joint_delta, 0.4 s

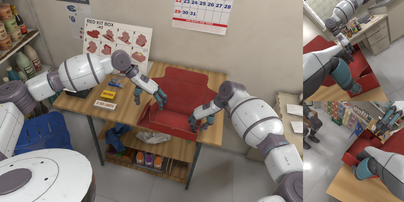R joints 128 54 -96 83 115 -76 -67, 778 -325 851, 0 -20 -98, -5 98 -20, 5, tips 30 72 142, 30 99 154, 6 97 155. L joints 120 30 -78 86 110 -65 -38, 780 -49 934, 0 -9 -100, -1 100 -9, 95, tips 21 -1 153, 30 -116 155, 6 -116 154. Torso joints 300. Base. Camera 75 -253 1720, 67 18 -72, 28 -96 2

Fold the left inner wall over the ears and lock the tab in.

R499495488500479502509495t502520485i500487499m500491500 L471576544561528592525500t500500500i500500500m500500500 T497 B500500500
